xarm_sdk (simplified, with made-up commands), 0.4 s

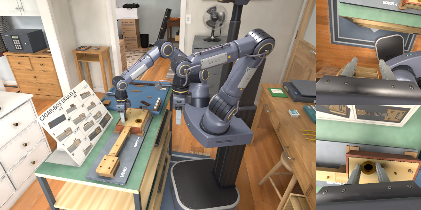R 550 19 929, 0 0 -100, -16 -99 0, 39. L 298 327 1116, 0 0 -100, -30 -96 0, 58. Base. Camera 480 1031 1606, -11 -85 -51, -99 14 -2
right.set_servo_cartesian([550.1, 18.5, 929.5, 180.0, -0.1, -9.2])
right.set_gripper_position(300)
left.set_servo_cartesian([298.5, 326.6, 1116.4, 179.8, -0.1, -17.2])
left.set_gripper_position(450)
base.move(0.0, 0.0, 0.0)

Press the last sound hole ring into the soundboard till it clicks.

right.set_servo_cartesian([550.5, 18.6, 931.9, 180.0, -0.2, -9.0])
right.set_gripper_position(416)
left.set_servo_cartesian([299.3, 326.8, 1116.4, 179.8, -0.1, -17.2])
base.move(0.0, -0.1, 0.0)
